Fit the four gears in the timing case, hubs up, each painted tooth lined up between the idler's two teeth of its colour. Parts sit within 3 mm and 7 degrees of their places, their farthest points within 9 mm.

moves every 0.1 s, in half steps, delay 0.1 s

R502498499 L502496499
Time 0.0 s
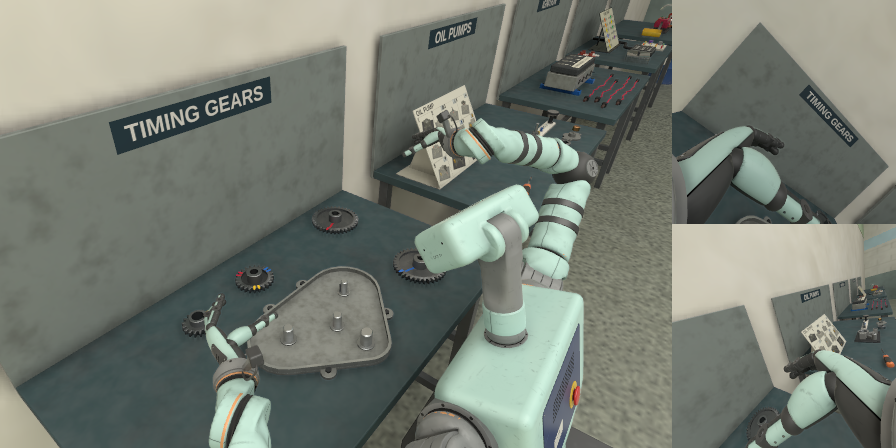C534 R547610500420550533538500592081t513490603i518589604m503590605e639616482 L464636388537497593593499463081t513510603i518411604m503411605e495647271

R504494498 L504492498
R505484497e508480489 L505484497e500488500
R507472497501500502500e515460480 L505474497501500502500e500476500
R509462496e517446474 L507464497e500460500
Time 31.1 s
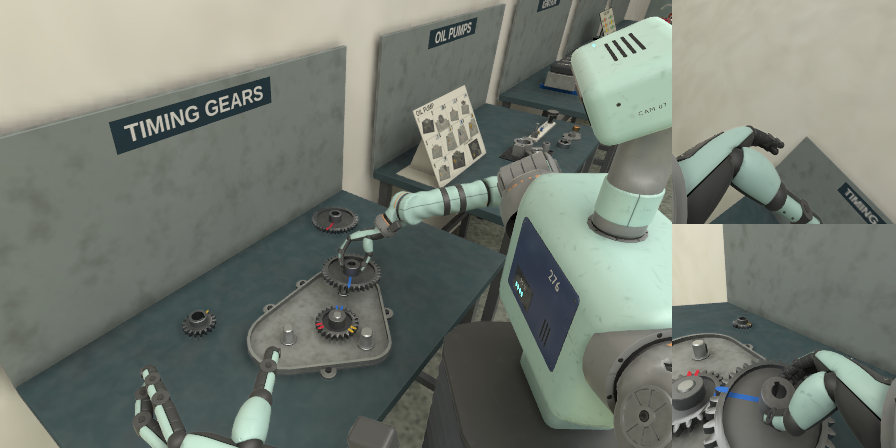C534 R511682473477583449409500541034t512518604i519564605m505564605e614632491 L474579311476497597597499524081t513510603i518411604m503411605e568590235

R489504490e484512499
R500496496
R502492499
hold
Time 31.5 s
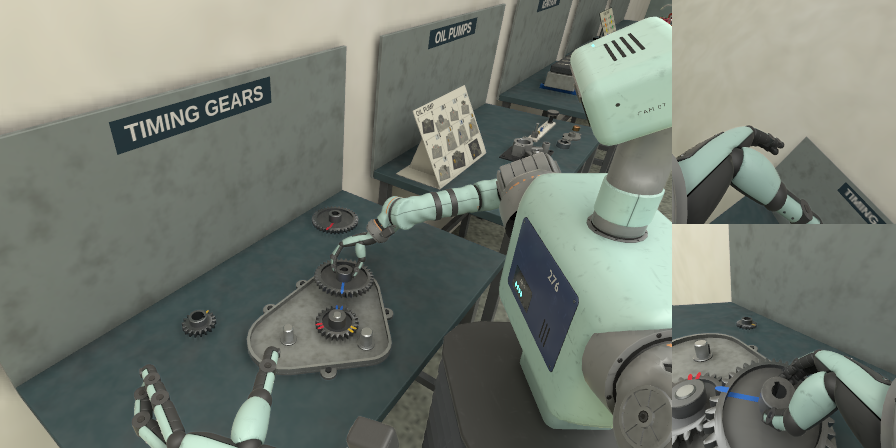C534 R509684471477583449409500541034t512518604i519564605m505564605e612634491 L474579311476497597597499524081t513510603i518411604m503411605e568590235

hold
R503494496505508496500
R504494494511514490500
R505498496508510494500
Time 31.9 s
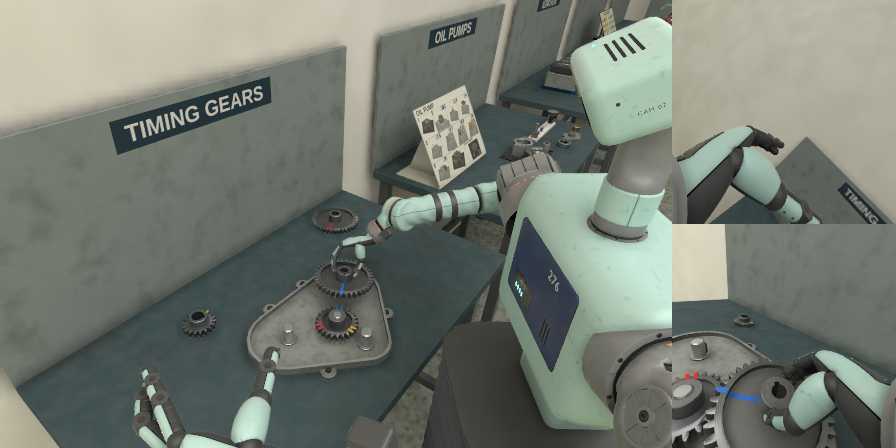C534 R509684471478586454411502546034t512518604i519564605m505564605e612637489 L474579311476497597597499524081t513510603i518411604m503411605e568590235

R504504498t506535486m500482494
R502508499
R502510499501500502500
R504510498
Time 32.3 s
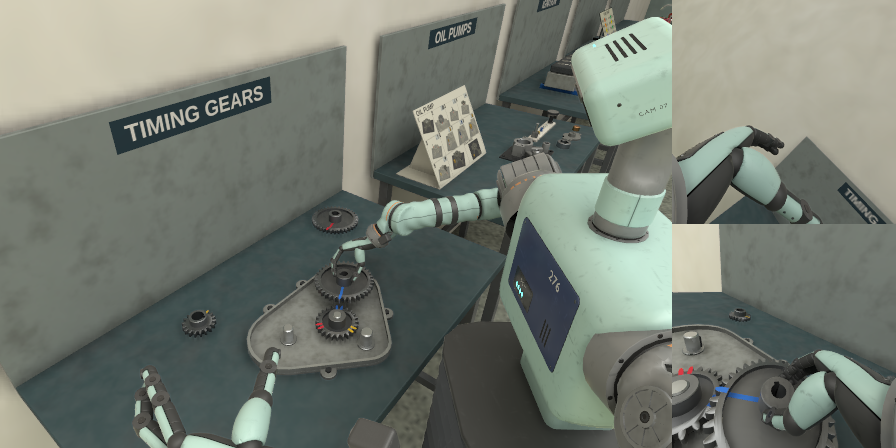C534 R509688471477586455412501547034t513518604i519564605m505564605e612640488 L474579311476497597597499524081t513510603i518411604m503411605e568590235

R502510499
R502508499
R502508499
R502510499
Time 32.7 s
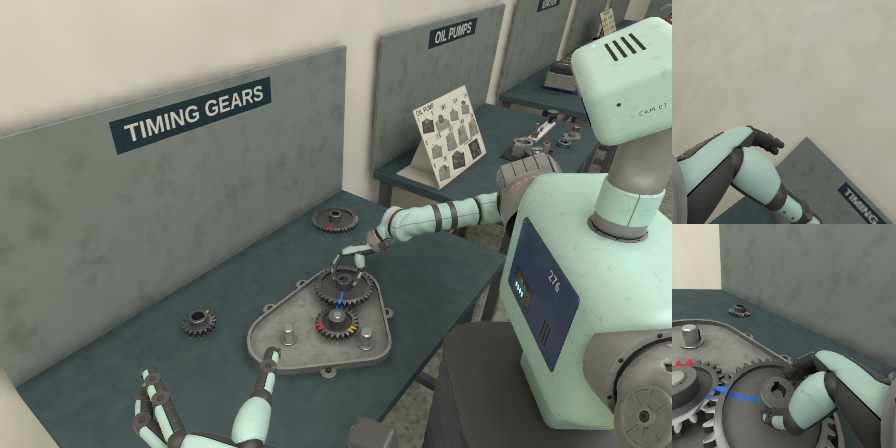C534 R509692471477586455412501547034t513517604i519564605m505564605e612641486 L474579311476497597597499524081t513510603i518411604m503411605e568590235

R502508499
hold
hold
R501498497t504527491i499486497m499487496
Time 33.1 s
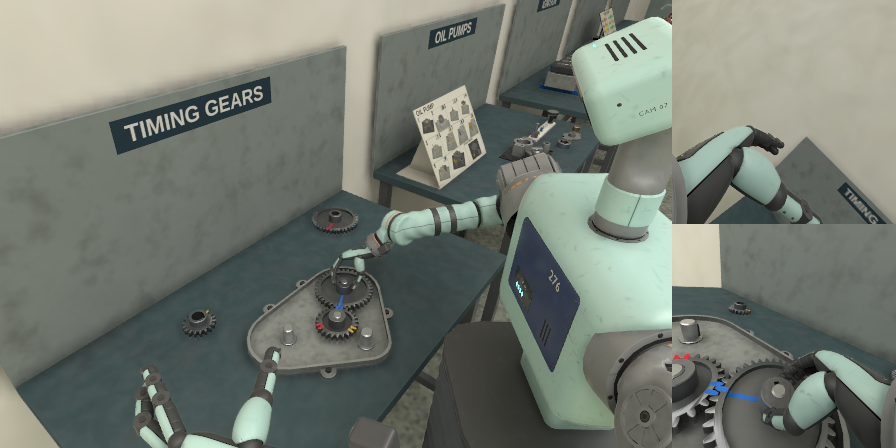C534 R509694471477586455412501547034t513517604i519564605m505564605e612642486 L474579311476497597597499524081t513510603i518411604m503411605e568590235

R502496499t501510498i500495499m500495499
R502494499t500499500i500501500m500501500
R502494499t500499500i500501500
R502494499t500499500i500502500m500502500
R502492499t500499500i500502500m500502500
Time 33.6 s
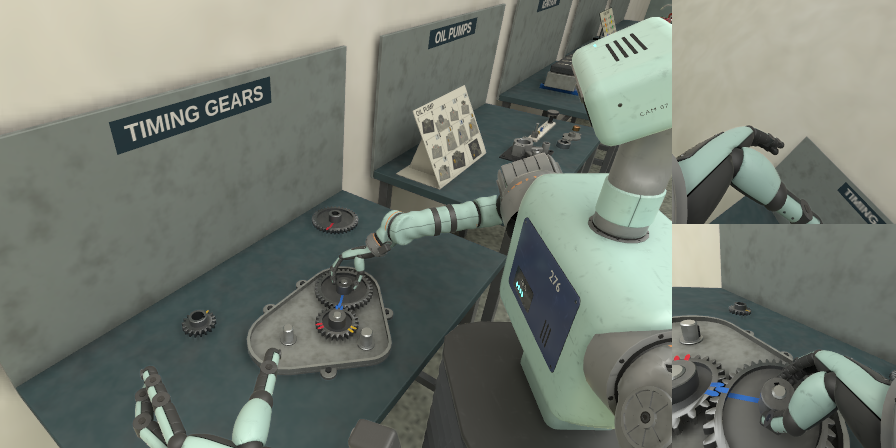C534 R509693471477586455412501547039t513515604i520566605m505566605e612642486 L474579311476497597597499524081t513510603i518411604m503411605e568590235

R502476499t500494500i500505500m500505500
R503460501t500488500i500510500m500510500
R503452501t500490500i500508500
R502450508500502500500t500495500i500503500m500504500
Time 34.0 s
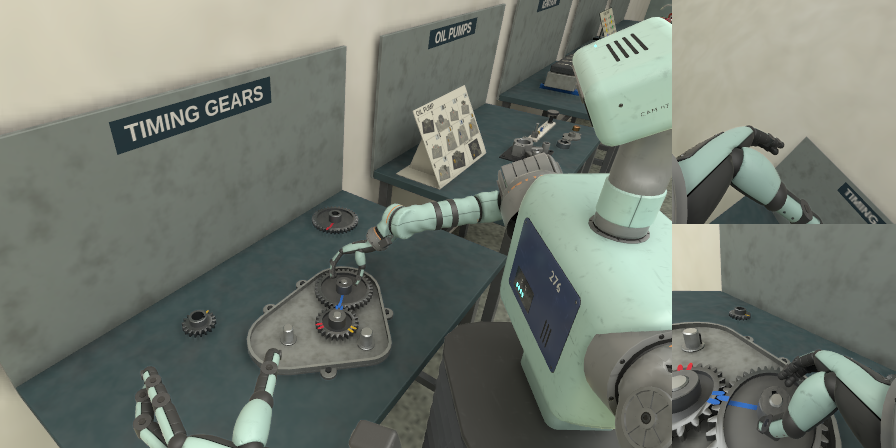C534 R509686471477586455412501547057t513505604i520575606m505575605e612639488 L474579311476497597597499524081t513510603i518411604m503411605e568590235

R500460529500510500500i500499500m500499500
R498474547498518501500
R498488556498526501500
R500496555498532501500t500501500
